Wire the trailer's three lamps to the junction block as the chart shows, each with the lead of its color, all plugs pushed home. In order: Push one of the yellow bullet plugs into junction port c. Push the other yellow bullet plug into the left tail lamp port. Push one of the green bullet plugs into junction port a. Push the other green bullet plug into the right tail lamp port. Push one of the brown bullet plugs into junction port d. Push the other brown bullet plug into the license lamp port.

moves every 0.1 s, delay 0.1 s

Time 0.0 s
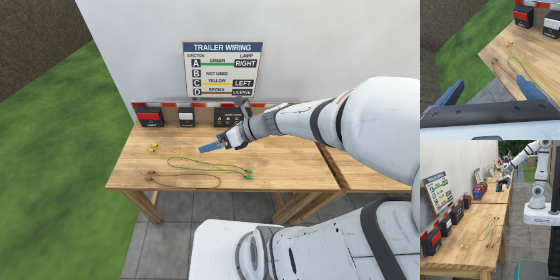C549 R500605336423562517548538579110e541515250 E505549

hold
B500500503
B500500509
B500500520
B500500534
R499500499 B500500547
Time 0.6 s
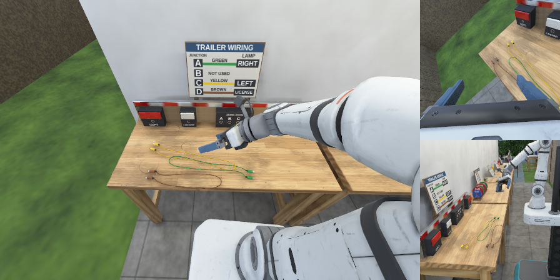C549 R500605336423562517548538579110e541515250 E505549

B500500559
B501500571
B501500582
R499500500 B501500593
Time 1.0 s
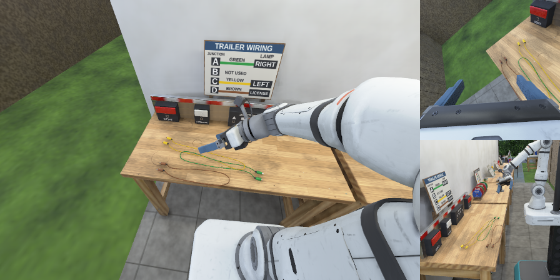C549 R500605335423562517548538579110e541515250 E505549

B500500601
B501500608
R499500500500499500500 B501501613
B501500618
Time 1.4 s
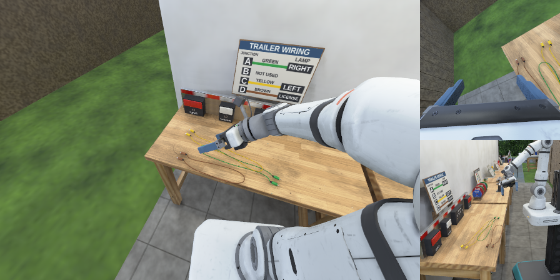C549 R500605335423562517548538579110e541515250 E505549

R500500500 B499499620
B502502621
B504503618
B500497605
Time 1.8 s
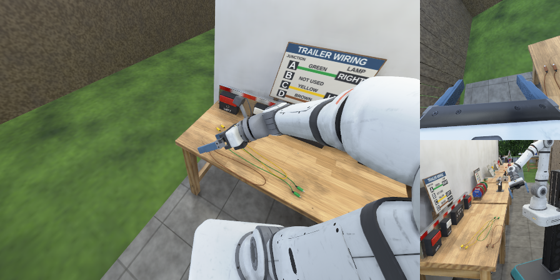C549 R499605335423562517547538580110e541515250 E505549

B497496599
B501502589
R495503506 B500501585
B498496573
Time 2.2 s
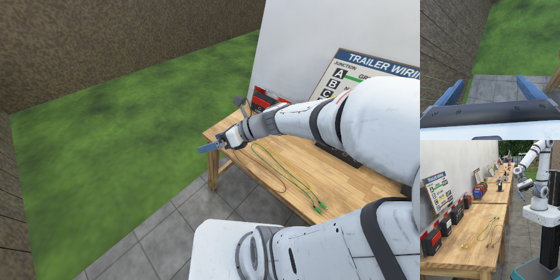C549 R500606335424563516548538579110e543514248 E505549

R508496493 B499498567
B500501556
B499498545
B499497534
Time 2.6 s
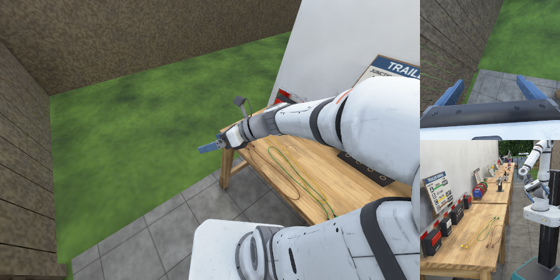C549 R500606335423562516548538579110e542515249 E505549

R505498497 B501499523
R498501503500501500500 B503499509
R499501503 B507498491
B512498471
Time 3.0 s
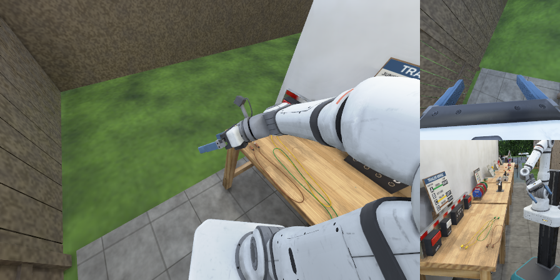C549 R500605336423562517548538579110e541515250 E505549

R502500501 B517497449
B521497432
B524498421
R501500500 B524498415
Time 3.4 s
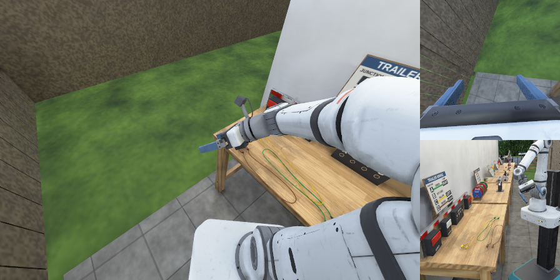C549 R500605336423562517548538579110e540515249 E505549

B524497413
B522497420
B518498430
B512497444
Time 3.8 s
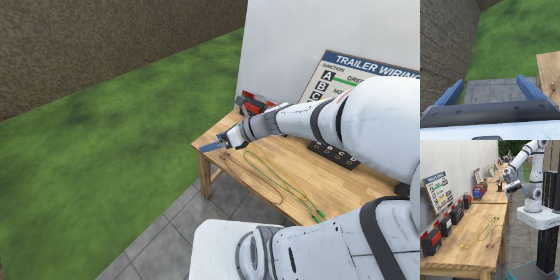C549 R500606336423562517548538579110e540515249 E505549

B507495467
R501500499
hold
R498500498
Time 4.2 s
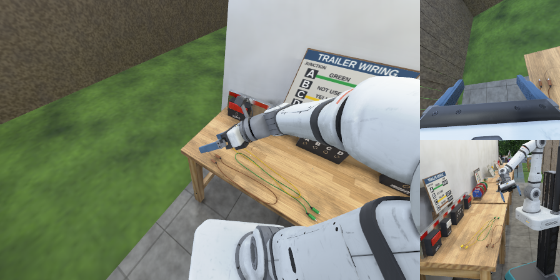C549 R500605335423562517548538579110e541515250 E505549

hold
hold
hold
hold
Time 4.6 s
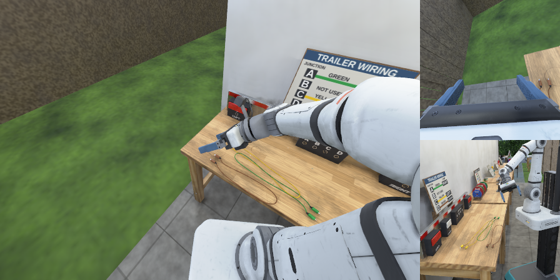C549 R500606336423562517548538579110e541515250 E505549

R500499500
hold
hold
R500501500 B500500500
R500506500e500506500
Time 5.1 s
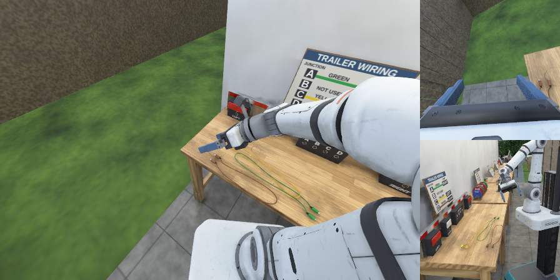C549 R500605336423562517548538579110e541515251 E505549

R500514501e500514500
R500521499e500520501
R500525499e500521503
R500525501e500521503
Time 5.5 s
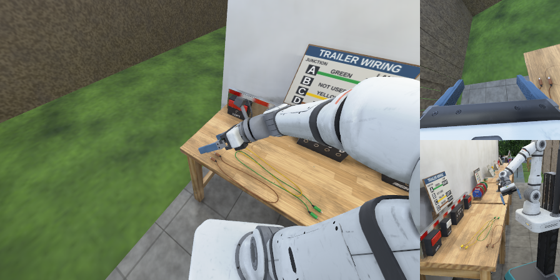C549 R500606336423562517548538579110e541514251 E505549

R500522501e500521501
R500521499e500521500
R500520499e500521499
R500520500e500521499
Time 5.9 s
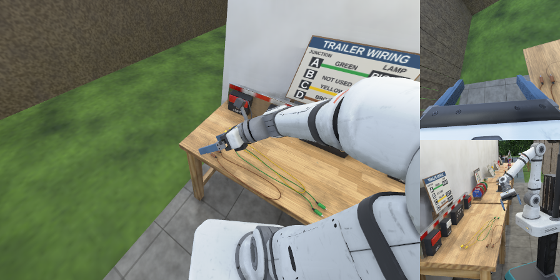C549 R500607336423562517548538579110e541513252 E505549

R500520500e500521499
R500520500e500521500
R500519500e500521499
R500515500e500521496
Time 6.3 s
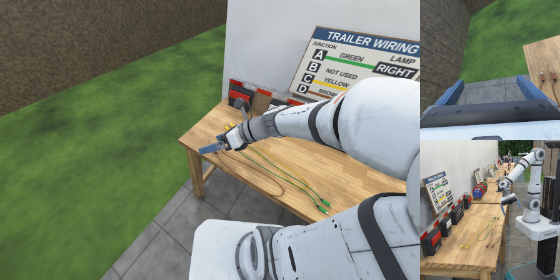C549 R500607336423562517548538579110e541515251 E505549

R500508500e500514496
hold
hold
hold
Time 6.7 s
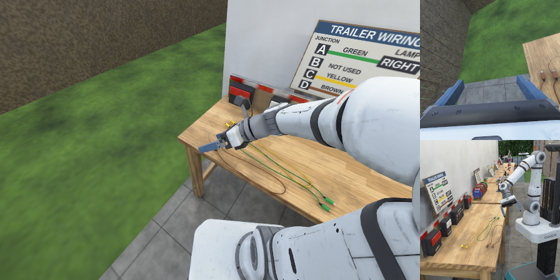C549 R500605336423562517548538579110e541515250 E505549

hold
hold
E488500
E462500
E428500
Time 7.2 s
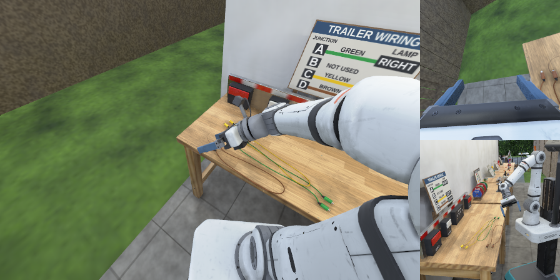C549 R498605335423562515546538580110e540515251 E503549

E398500
E382500
E383500
E404500
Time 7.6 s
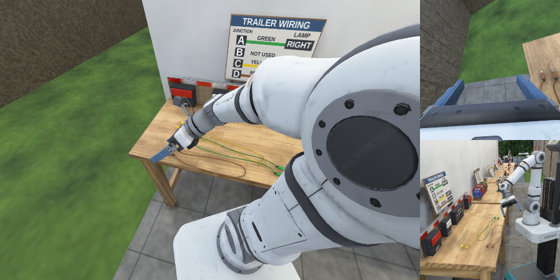C549 R449605322424562478504538593110e525515267 E476549

E438500
hold
hold
hold
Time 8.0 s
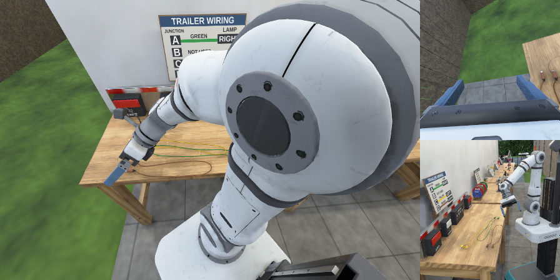C549 R430605309431562463484538591110e517515271 E464549

hold
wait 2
R498501506504495501500
R496503512508490502493
R493504519512485503500
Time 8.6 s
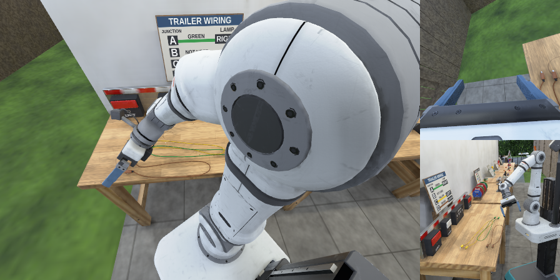C549 R430606309432562462481536592110e516515272 E463549

R491505522515482503489
R490506525517480504500
R490506526517479504494
R491506526517478504500
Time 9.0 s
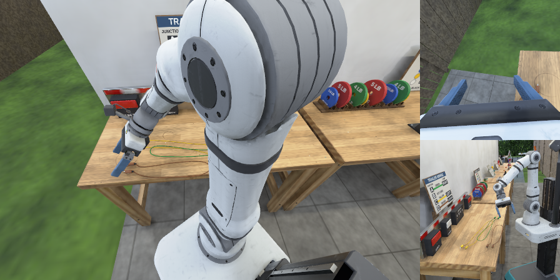C549 R426608320440568458453512587093e506515285 E463549

R491506526517478504495
R490506526518479504500
R490507527518479504495
R490507527517479504500
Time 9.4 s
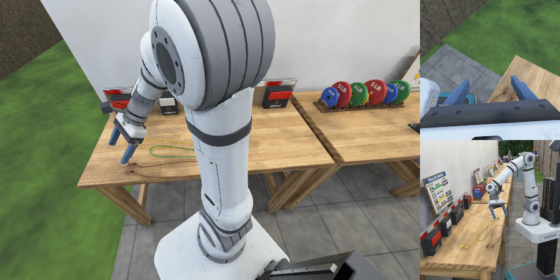C549 R422611331449575459427488567082e499516294 E463549

R490507527517479504495
R490507527518479504500
R490507527518479505495
R490507528517479505500
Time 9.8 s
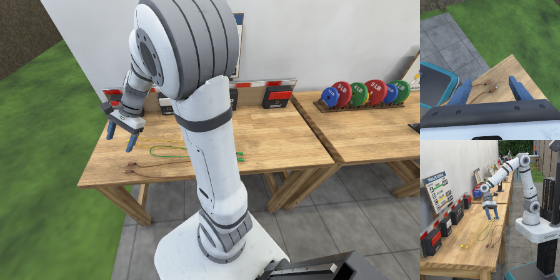C549 R418613341456582463413471540077e494518300 E463549

R490508528517479504494
R490508527518479504500
R490507527518479504495
R490507528518479504500
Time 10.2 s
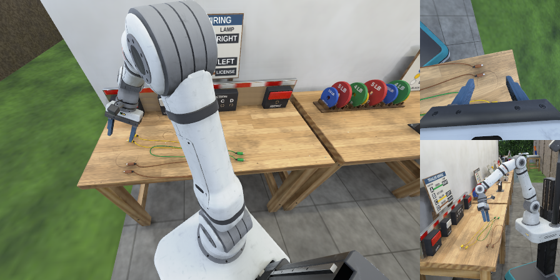C549 R413617355461588472409459496061e487522308 E463549

R489507529518479504495
R489508528518479504500
R489508528518479504494
R489508528518479504500
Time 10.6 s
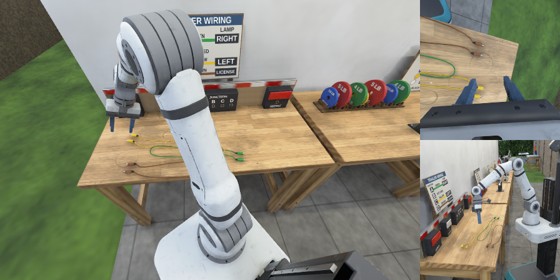C549 R409620365463591482417458462056e483524312 E463549

R488508528517479504495
R489507528517479504500
R489508529518478504495
R488508529518478505500
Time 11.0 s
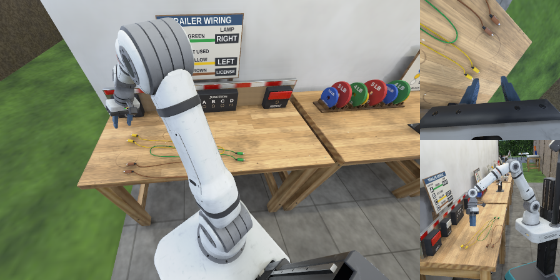C549 R404624377461592493437468429045e479528317 E463549

R488508528518479505495
R489507527517480504500
R489506525516481504497
R490506521514484503500
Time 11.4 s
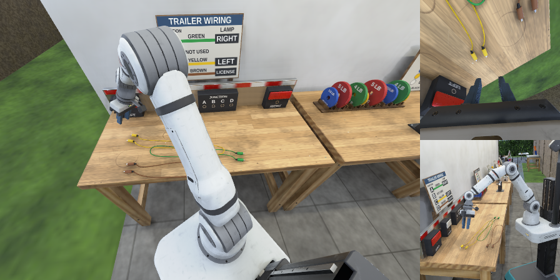C549 R399627389455589503466486407035e476532323 E463549

R493505515511488503500
R497502508506493502500
hold
hold
